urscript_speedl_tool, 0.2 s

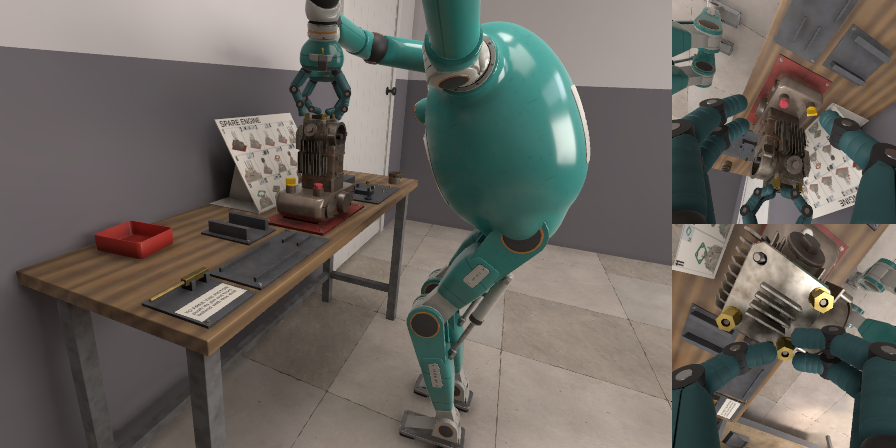R -31 88 1149, 0 100 0, 98 0 17, 11, tips 0 -14 129, 12 13 130, -12 14 131. L -32 60 930, 0 97 26, -100 0 0, 63, tips 0 41 145, 12 -39 147, -12 -39 147. Base. Camera 1063, 1 33 94, 100 -4 0

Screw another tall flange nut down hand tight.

speedl(in_tool([-0.002, -0.007, -0.002, 0.00, 0.00, -1.17]), a=5) # right
rq_move(233) # right
set_thumb([0.000, 0.000, 0.000]) # right
set_index([0.000, 0.000, 0.000]) # right
set_middle([0.000, 0.000, 0.000]) # right
speedl(in_tool([0.000, 0.000, 0.000, 0.00, 0.00, 0.00]), a=5) # left
rq_move(127) # left
set_thumb([0.000, 0.000, 0.000]) # left
set_index([0.000, 0.000, 0.000]) # left
set_middle([0.000, 0.000, 0.000]) # left
set_base([0.000, 0.000, 0.00])
